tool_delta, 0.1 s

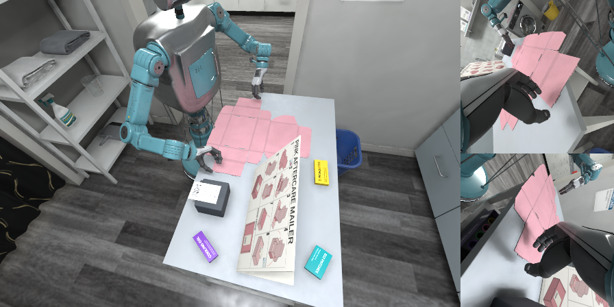R -131 787 511, 41 86 -29, 52 4 85, 40, tips 15 20 124, 21 75 125, 4 74 125. L 108 785 980, 23 97 -9, 48 -3 88, 40, tips 15 -19 124, 21 -75 125, 4 -75 125. Base. Camera 833, -6 81 59, 100 8 0

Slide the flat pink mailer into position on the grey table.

R500500500500500500502t500499500i500501500m500500500 L500499501501500502501t500501500i500499500m500500500 B500500500
